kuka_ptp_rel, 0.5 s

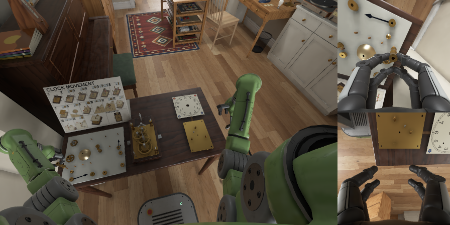R joints 30 -15 66 63 64 -152 34, 432 -398 208, 0 0 -100, 100 0 0, 69, tips 18 -43 147, 18 42 147, -18 42 147, -18 -42 146. L joints 40 0 55 37 36 -112 -72, 442 496 96, 0 1 -100, -35 94 0, 9, tips 19 11 146, 18 -14 146, -18 -5 146, -18 5 146. Torso joints 801. Base. Camera 103 -15 856, 55 -12 -82, -21 -98 0

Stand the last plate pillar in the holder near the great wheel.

R: GRIP(69.8)
L: PTP_REL {A1 -10.30, A2 -14.10, A3 13.09, A4 5.58, A5 3.66, A6 -6.79, A7 13.99}
L: GRIP(0.0)
